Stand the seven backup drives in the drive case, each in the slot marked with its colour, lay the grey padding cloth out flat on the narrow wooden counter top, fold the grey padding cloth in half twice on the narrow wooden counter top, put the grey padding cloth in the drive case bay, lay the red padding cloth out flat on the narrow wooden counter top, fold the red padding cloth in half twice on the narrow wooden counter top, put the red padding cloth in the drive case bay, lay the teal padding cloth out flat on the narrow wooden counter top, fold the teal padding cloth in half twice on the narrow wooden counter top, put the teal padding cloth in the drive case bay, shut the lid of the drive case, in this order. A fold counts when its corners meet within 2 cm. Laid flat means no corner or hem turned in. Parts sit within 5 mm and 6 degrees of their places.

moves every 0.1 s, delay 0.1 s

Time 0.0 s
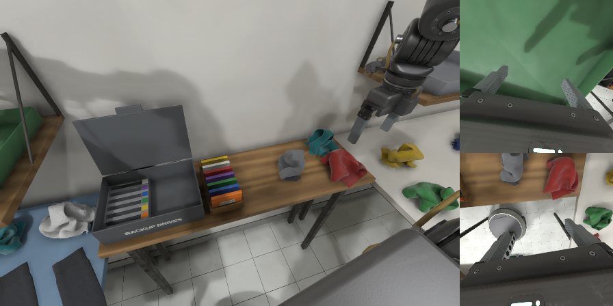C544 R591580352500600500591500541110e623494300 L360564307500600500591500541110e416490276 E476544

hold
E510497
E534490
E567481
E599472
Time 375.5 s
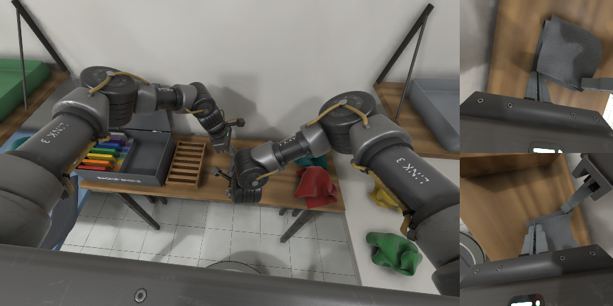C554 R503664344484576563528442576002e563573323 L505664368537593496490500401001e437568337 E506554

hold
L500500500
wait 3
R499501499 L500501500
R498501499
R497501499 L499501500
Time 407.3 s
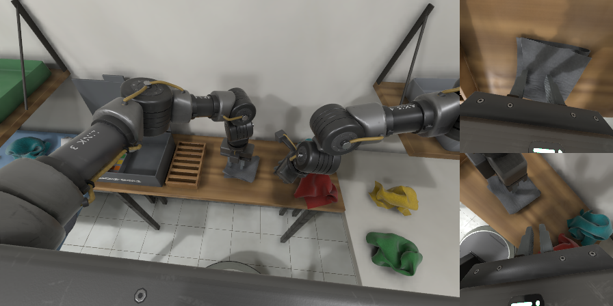C554 R542639338485589544564475573013e610556315 L508664354500600500596500473036e456571334 E506554

L496489501501506498500
L492491502502510497500
L490493502503513496504
L489494502503515495500e474491505
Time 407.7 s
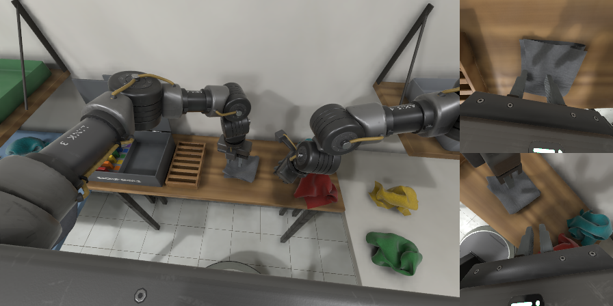C554 R542639338485589544564475573013e609556316 L505661355503600502593498463036e452569336 E506554

L489493502503516495505
L489493503503516495500
L489494502503515495500
L489494502503515495500
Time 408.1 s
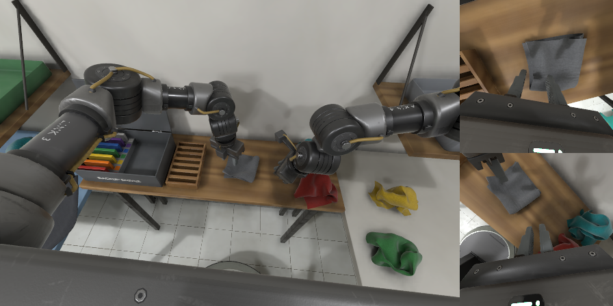C554 R542640338485589544564475573013e609556315 L500658356512599505580494441041e438566338 E506554

L489493502503515495503
L489493502503516495500
L489493502503516495500
L489494502503515496500
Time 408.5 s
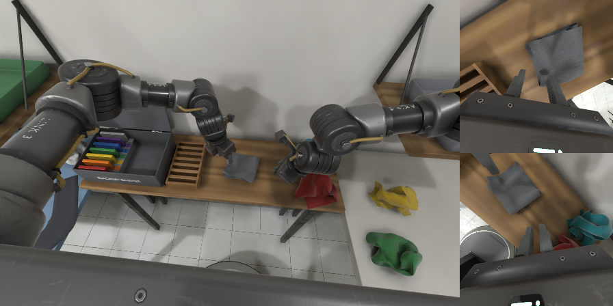C554 R542640338485589544564475573013e610556315 L496655357520598506565492424044e428564337 E506554

L490494502503514496500
L492495501503512496500
L493496501502509497500
L496498500501505498500
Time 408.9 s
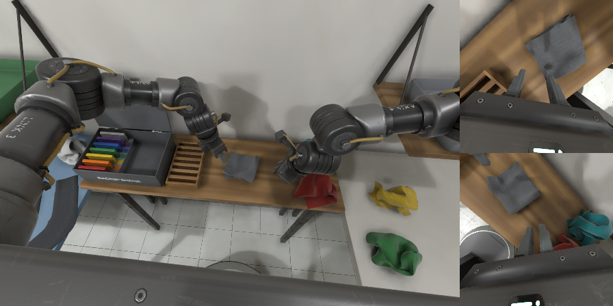C554 R542640338485589544564475573013e610556315 L492653357526596506551492414044e421562337 E506554

L499499500
hold
hold
hold
L502501502503502500491
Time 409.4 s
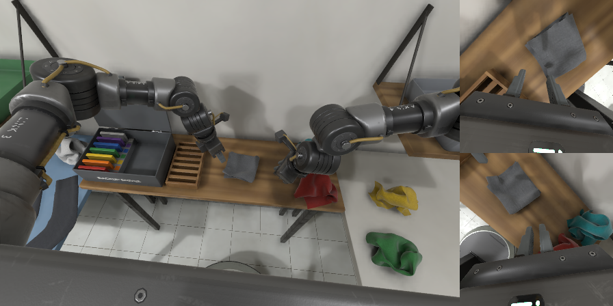C554 R542640338485589544564475573013e609556315 L492653357527596506549492413044e419562336 E506554

L505503504507505500481e503498501
L507505505511508500500
L508505507514509500472
L509506507515510499500
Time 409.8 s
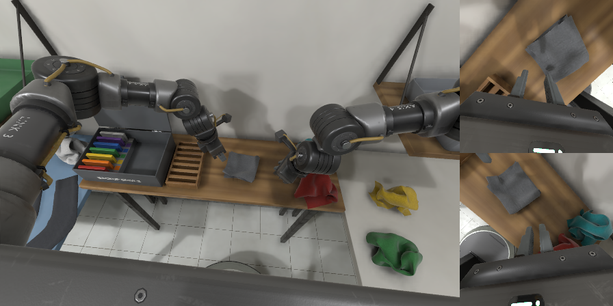C554 R542639338485589544564475573013e610556315 L494654359527595513543500410027e421562337 E506555

L509506508515510499493
L509506508515509499500
L509505507515509499495
L508506506513508500500
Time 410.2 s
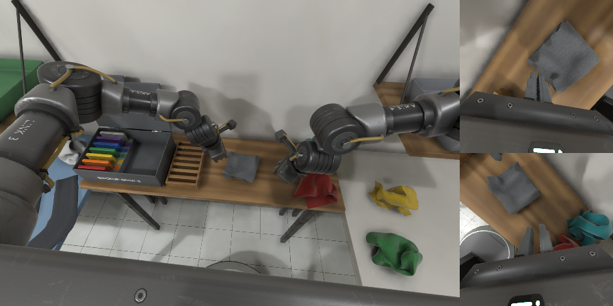C554 R542639338485589544564475573013e610555316 L497656362531591528531519407003e421565336 E506554

L507507505511507500500
L505509502507504500500
L503510499
L502511498
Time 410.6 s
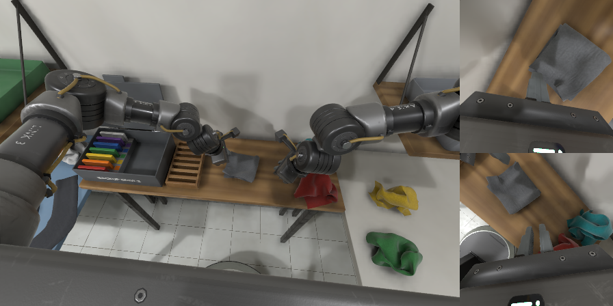C554 R542639338485589544564475573013e609555316 L500659364534586539522533408000e421569335 E506554

L501511497500500499500e502505499
L500509496e501504499
L500506495
L499504492
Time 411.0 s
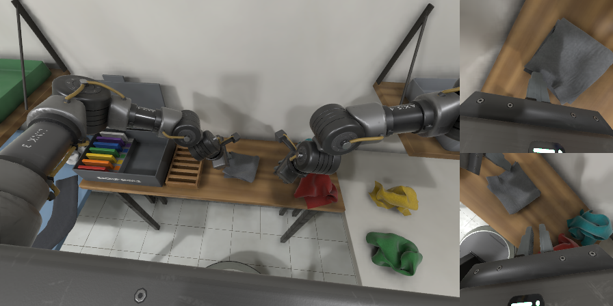C554 R542639338485589544564475573013e609556315 L501663363535585539522533408000e421572335 E506554

L498501490
L498500489
L498500489
L498500490
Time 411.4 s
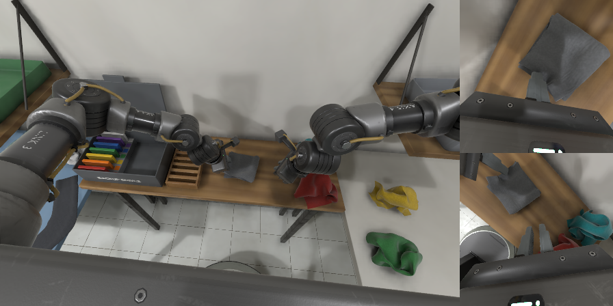C554 R542639338485589544564475573013e609556315 L500664360535585539522533408000e420573334 E506554

L498500489
L498500489
L498500489
L498500490
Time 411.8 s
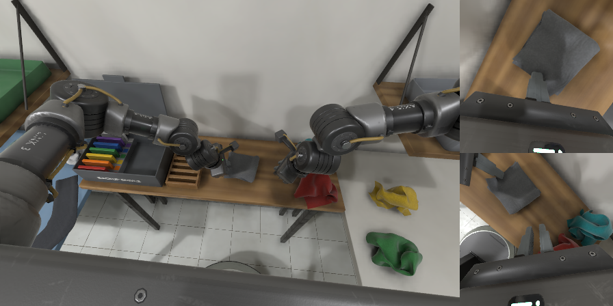C554 R542639338485589544564475573013e610556315 L500664355535585539522533408000e419574334 E506554

L498500489
L498500490
L498500490e500499500
L498500490
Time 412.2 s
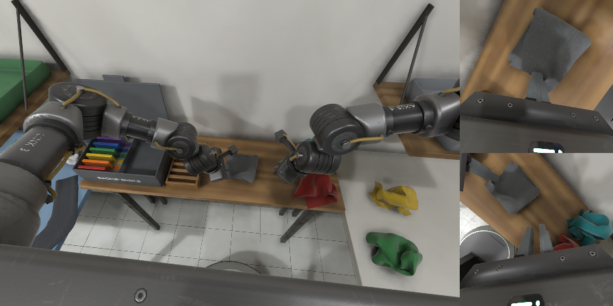C554 R542639338485589544564475573013e610556315 L499664351535585539522533408000e418575333 E506554

L498498490
L499494491
L500490493500501500510
L502488495499502502508
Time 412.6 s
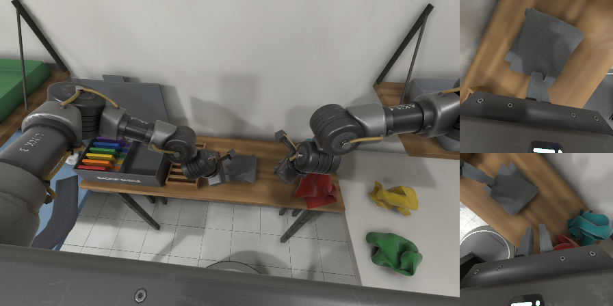C554 R542639338485589544564475573013e609556315 L498664347535585539522533408000e417574333 E506554

L503489498497503504515
L508492502494505507500
L512495507492507510518
L514496509491509512500
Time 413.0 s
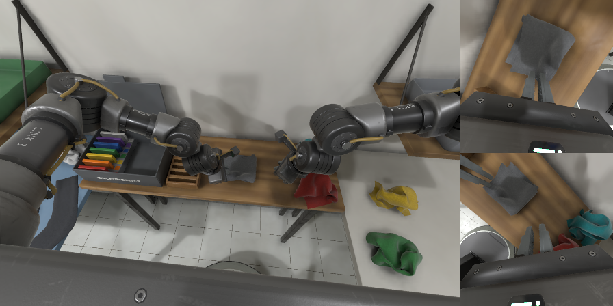C554 R542639338485589544564475573013e610556316 L499660346532588534516530406015e421569336 E506554

L513496509491510512509
L513496508491509512500
L512496508491509512509
L513496509490509513500
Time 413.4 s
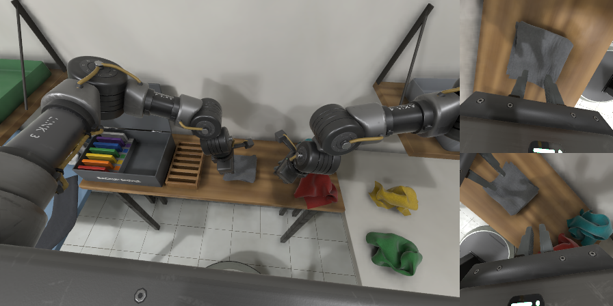C554 R542639338485589544564475573013e609556315 L505658350521596519499520402033e436562338 E506554

L513496509491509512504
L513497508491509511500
L510499507493508510500
L506505505496505506500
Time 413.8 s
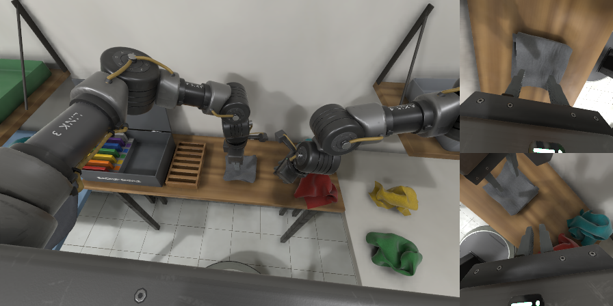C554 R542639338485589544564475573013e609556315 L510657353506600504484505401046e454558337 E506554

L502511502498502503500
L499513500
L500511500
L500507500
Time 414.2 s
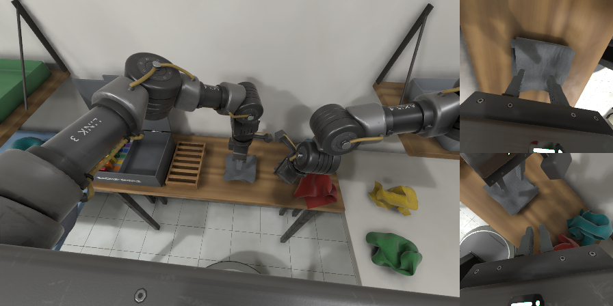C554 R542639338485589544564475573013e609556316 L512660355500600499480499402046e462561335 E506554

hold
hold
hold
hold
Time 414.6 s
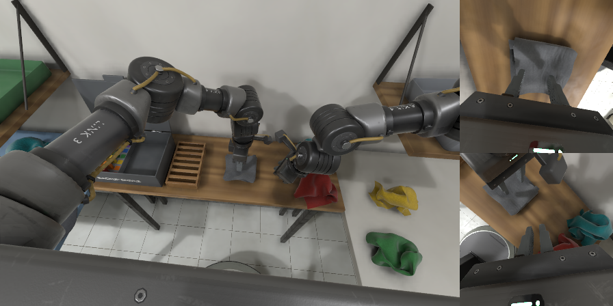C554 R542639338485589544564475573013e609556316 L512662355500600499480499402046e463562335 E506554

L498498501500495500496e499497501
L497497502500490499493e494497502
L495496502500485499500
L494495502500482499496
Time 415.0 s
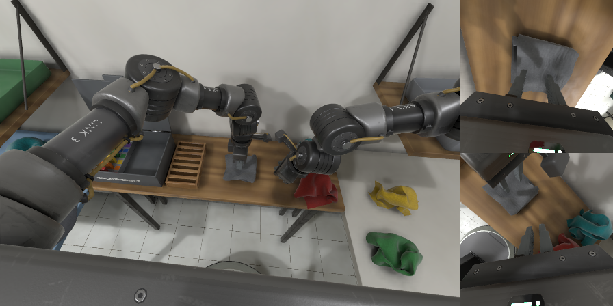C554 R542639338485589544564475573013e609556316 L511661355500600500489500401039e462561335 E506554

L493495503500480499500
L493495504499481499497
L494495503499481499500
L494495503500481499500
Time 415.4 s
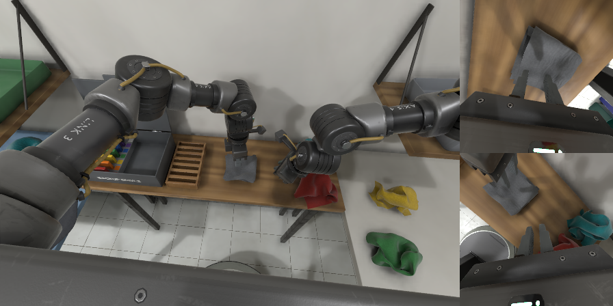C554 R542639338485589544564475573013e610556315 L508659357502600499520499402032e456562336 E506554

L494495502500480499500
L494496502499480499497
L495499503499481499500
L496501503499481499500
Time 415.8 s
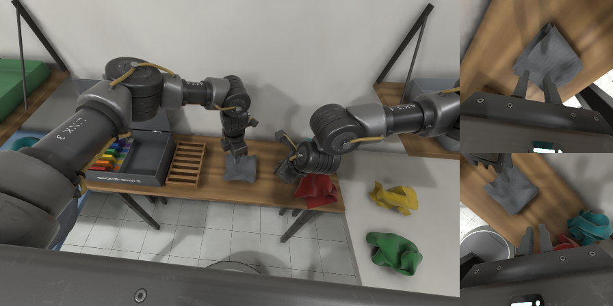C554 R542639338485589544564475573013e610556316 L506657357504600499543498410029e453563337 E506554

L496502503499480500500
L496502502498480500500e495503499
L496503502498481499500e495503500
L496503503499481499497
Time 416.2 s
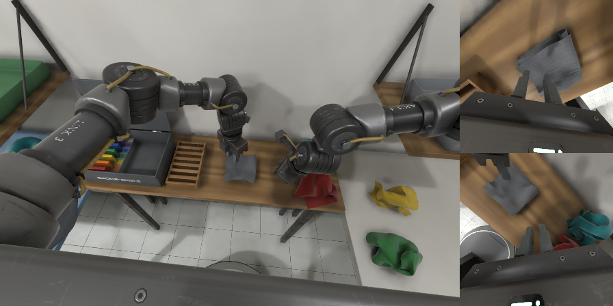C554 R542639338485589544564475573013e609556315 L504658358505600498567496425029e450565337 E506554

L495503503499481499500
L495502503499480500500
L495503502499480500500
L497503502499481499500
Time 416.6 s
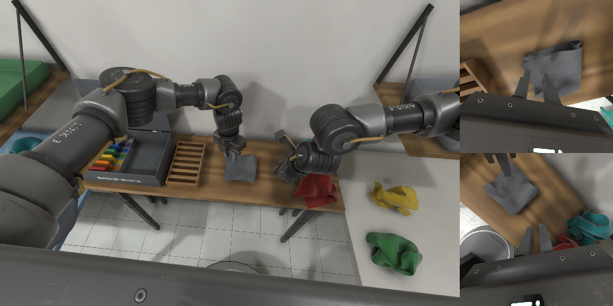C554 R542639338485589544564475573013e610556315 L502659360506600498584494447026e448567336 E506554

L496502502499481499500
L496502503499481499497
L495503502499480499500
L496503503498480499500
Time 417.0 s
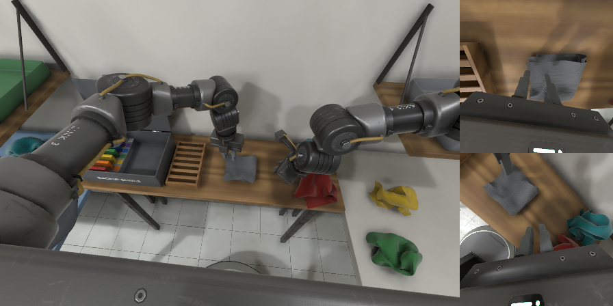C554 R542639338485589544564475573013e610556315 L501660361507600499596493472023e445570336 E506554

L497503503498481499500
L497503502499484500500
L497505501500489500500
L499506500500495500500
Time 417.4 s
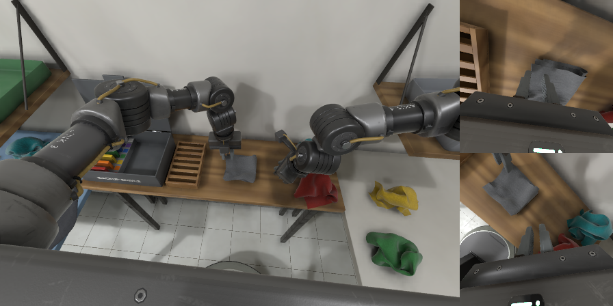C554 R542639338485589544564475573013e609556315 L499662362508600499600492496023e444573335 E506554

L499508500
L500508500
L500508500
L501508500
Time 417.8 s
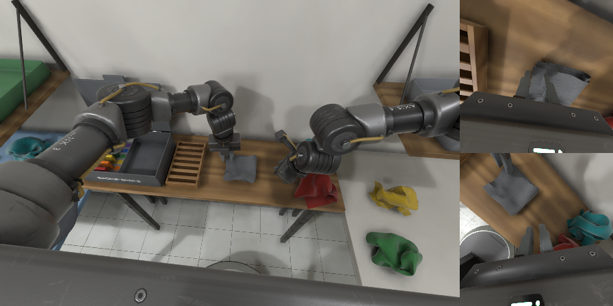C554 R542639338485589544564475573013e609556315 L499665362508600499600492499023e444575335 E506554

L500507500
L500505500
L500503500
hold
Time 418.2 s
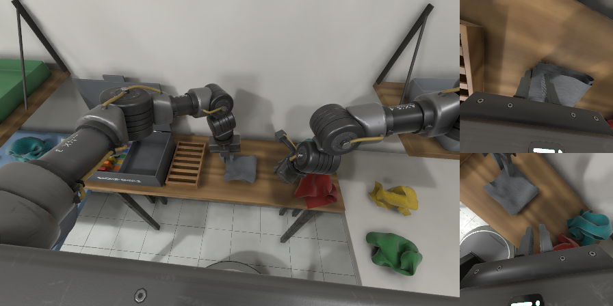C554 R542639338485589544564475573013e609556316 L499667362509600499600491499023e444577335 E506554

hold
L500502500500500500491
hold
hold
hold
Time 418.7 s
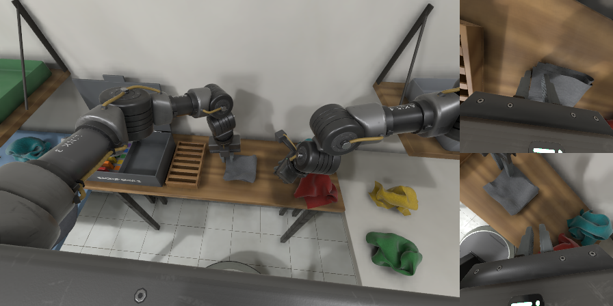C554 R542639338485589544564475573013e610556316 L499667362509600499600491499018e444577335 E506554

L499503500500500501493
L499503500500500501493
L498503499500500500495
hold
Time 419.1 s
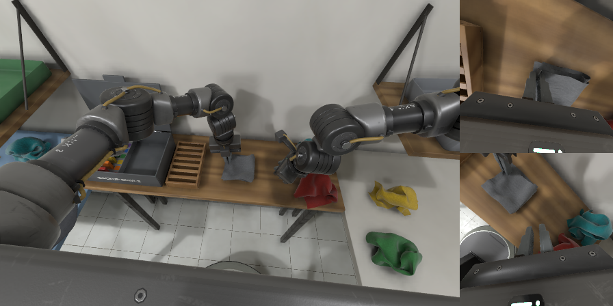C554 R542639338485589544564475573013e609556316 L500667362509600499600491499005e445577335 E506554

hold
hold
hold
L500501499
L501499499
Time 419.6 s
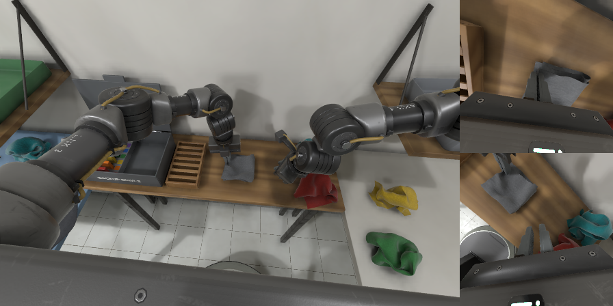C554 R542639338485589544564475573013e609556316 L499667362509600499600491499002e444577335 E506554

L503496499e505494502
L505492499
L506489500
L506489499
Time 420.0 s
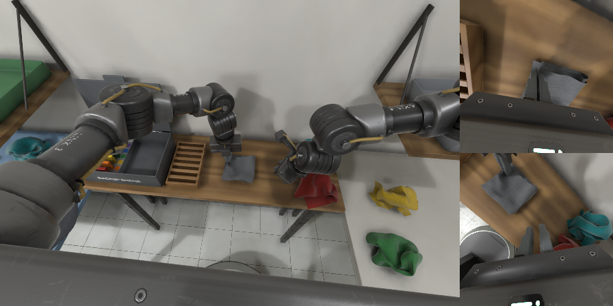C554 R542640338485589544564475573013e610556315 L500666362509600499600491499002e445575335 E506554

L506489499500501500500
L507490499500502499500
L508490500500503498500
L509490500500504497500
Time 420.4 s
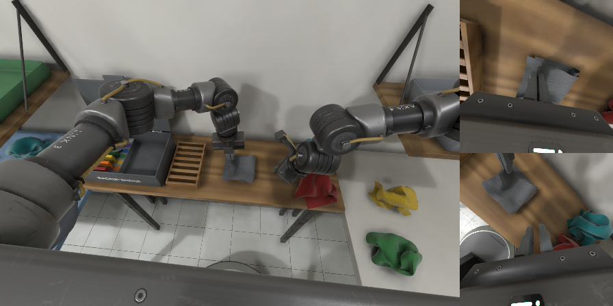C554 R542640338485589544564475573013e610556315 L503661361510600499599490497002e446572335 E506554

L509491500500504498500
L508492500500504498500
L507494500500503498500
L504496500
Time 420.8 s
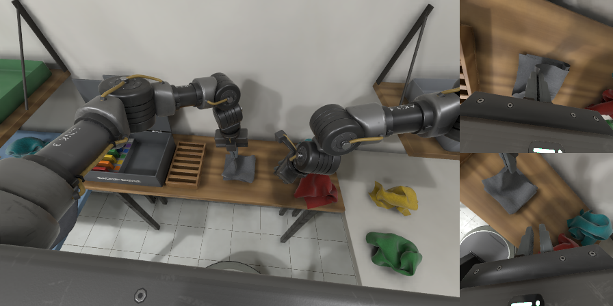C554 R542640338485589544564475573013e610556315 L507658361512599499599488492002e447571336 E506554

L502498500500501499500
hold
hold
L499501501500501499500
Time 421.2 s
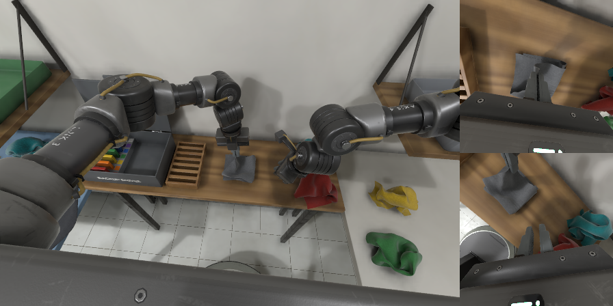C554 R542640338485589544564475573013e610556315 L508656362514599498599486490002e447571336 E506554

L498503502500501498500
L497506503500501496500
L497508504500501495500
L497509504500502495500
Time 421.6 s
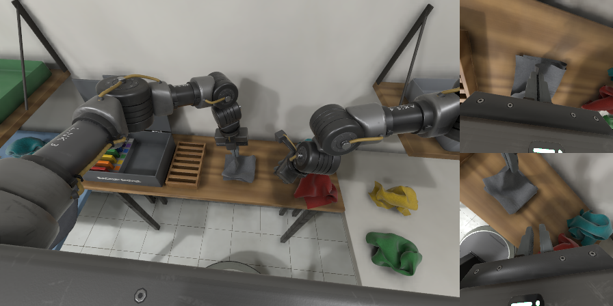C554 R542640338485589544564475573013e609556315 L507658362517599498598483489002e445572336 E506554

L496509504500502495500
L496508504500501496500
L497507503500501497500
L498507502
